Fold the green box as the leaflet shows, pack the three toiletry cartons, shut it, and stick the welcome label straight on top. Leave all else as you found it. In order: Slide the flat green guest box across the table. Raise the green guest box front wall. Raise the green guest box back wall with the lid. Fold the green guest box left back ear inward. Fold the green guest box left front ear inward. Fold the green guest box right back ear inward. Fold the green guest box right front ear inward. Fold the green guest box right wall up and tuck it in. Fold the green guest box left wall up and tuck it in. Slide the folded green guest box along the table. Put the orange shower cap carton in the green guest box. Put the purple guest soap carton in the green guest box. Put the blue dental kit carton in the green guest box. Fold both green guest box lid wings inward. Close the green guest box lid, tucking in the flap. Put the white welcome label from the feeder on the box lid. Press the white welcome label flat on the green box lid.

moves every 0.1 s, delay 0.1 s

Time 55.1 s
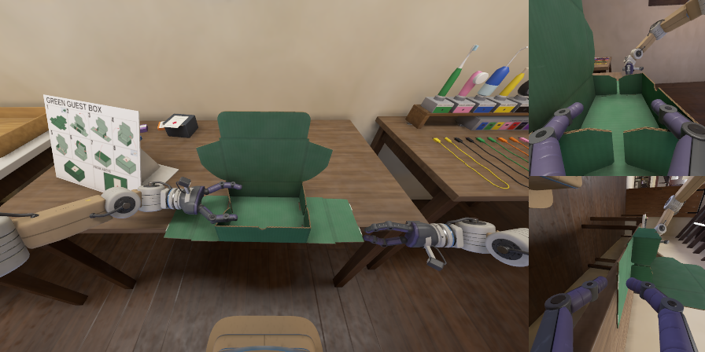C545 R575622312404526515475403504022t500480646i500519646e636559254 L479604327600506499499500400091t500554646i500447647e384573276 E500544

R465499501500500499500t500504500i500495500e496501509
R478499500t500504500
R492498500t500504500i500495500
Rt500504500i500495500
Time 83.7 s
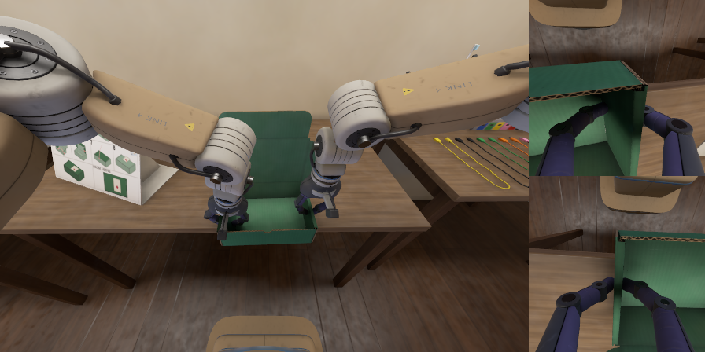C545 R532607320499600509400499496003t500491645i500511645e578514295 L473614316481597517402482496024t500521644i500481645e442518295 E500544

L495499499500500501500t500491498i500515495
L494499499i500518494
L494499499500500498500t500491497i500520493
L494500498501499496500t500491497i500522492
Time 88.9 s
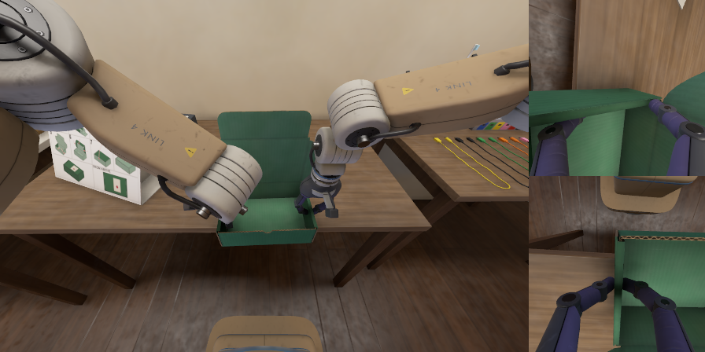C545 R532607320499600509400500497003t500492645i500511645e578514295 L473606325481581555482442579069t500548647i500463647e449511291 E500544

Lt500510499i500482499
hold
Lt500505500
hold
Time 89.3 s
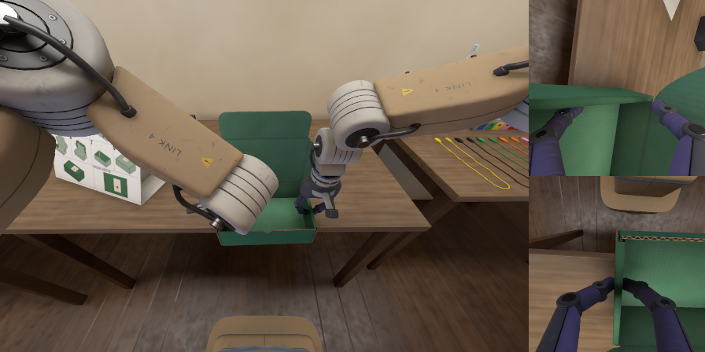C545 R532607320499600509400500497003t500492645i500511645e578514295 L474605326477578558479438576094t500556646i500446647e454512290 E500544

R500499499
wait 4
R499500499 L499499499
R498501499 L498499499
hold
hold
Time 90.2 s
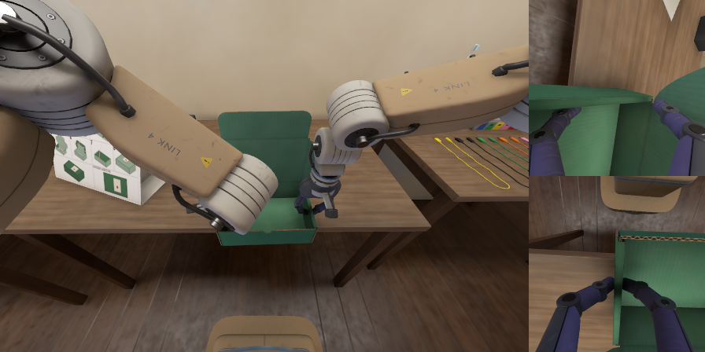C545 R532607320500600509400500497003t500491645i500511645e577514295 L473605325477578558479438576096t500556646i500444646e454512290 E500544

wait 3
L499500498
L498500498
hold
hold
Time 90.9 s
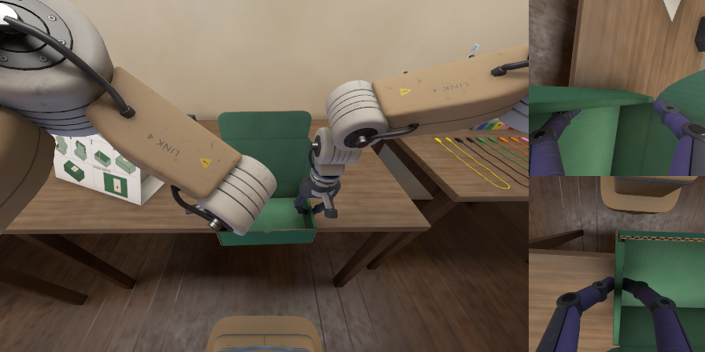C545 R532607321500600509400500497003t500491645i500511645e577514295 L473605325477578558479438576096t500556646i500444646e454512290 E500544

hold
R498499499 L499497503497490498500t500486500i500512500
R498497499 L497496507494481497500
R499497499 L496496508493477495500i500512500e500502501
L497496506494476493500i500512500e499500500
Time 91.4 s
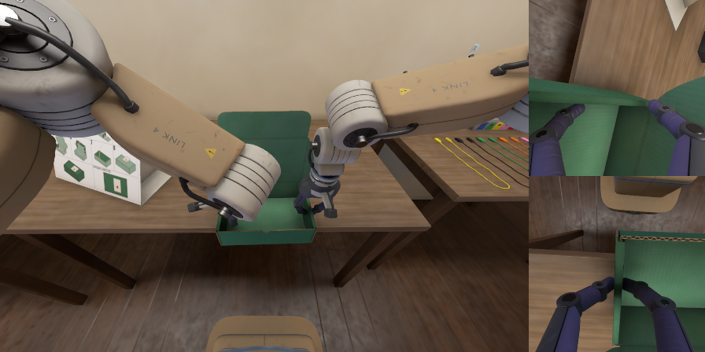C545 R532607320500600509400500497003t500491645i500511645e577514295 L472604327471581551468442575078t500546646i500452647e454513290 E500544

L497495504496477490500i500512500e496495499
L497496502497479488500t500497500i500512500e491493500
L497496502497479487500t500493500i500512500e486496503
L497496501497478486500t500488500i500512500e481500506
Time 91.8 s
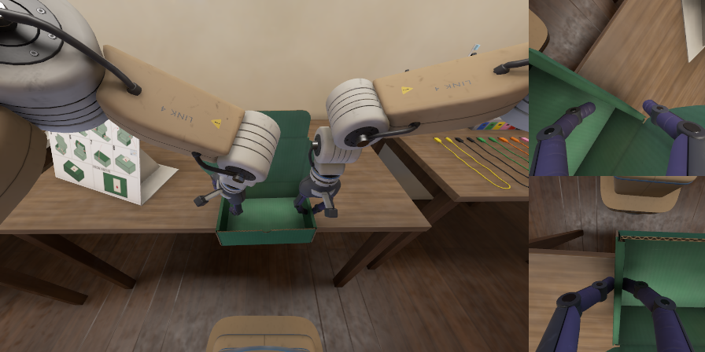C545 R532606320499600509400500497003t500491645i500511645e577513295 L471603328468588535438453563061t500542646i500465647e452511290 E500544

L497496501497478486500t500488500i500505500e479502507
L497497501496479486500t500488500i500505500
L497497501496479486500t500498499i500505499
L497497501497478486500t500490497i500519494
